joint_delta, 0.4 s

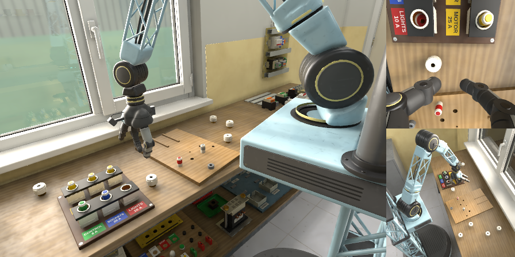R joints -23 34 -2 120 4 26 31, 580 206 133, 0 1 -100, 97 -22 0, 30, tips 0 -28 176, 30 125 157, 0 26 178, -30 125 157. Torso joints 551. Camera -50 644 544, 60 -69 -41, -77 -64 -5

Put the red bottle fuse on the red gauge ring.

R577469505590486446423500t500500500i500500500m500499500r500500500
